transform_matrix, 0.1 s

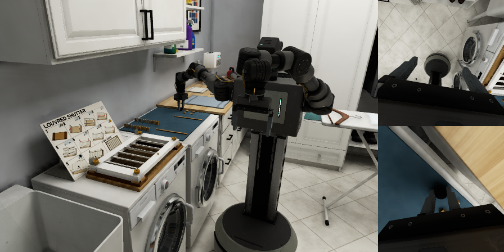R -321 -772 34, 0 0 -100, -89 46 0, 27. L 606 60 336, 0 0 -100, 0 -100 0, 110. Base. Camera 1479 280 692, -82 -44 -37, -48 88 0
right matrix: -0.462 -0.887 0.001 -0.321 -0.887 0.462 -0.003 -0.772 0.002 -0.002 -1.000 0.034; gripper: 0.027
left matrix: 1.000 0.000 0.000 0.606 0.000 -1.000 0.000 0.060 0.000 0.000 -1.000 0.336; gripper: 0.110
base: 0.000 0.000 0.000

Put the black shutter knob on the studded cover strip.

right matrix: -0.463 -0.886 0.000 -0.321 -0.886 0.463 -0.004 -0.772 0.003 -0.002 -1.000 0.045; gripper: 0.018
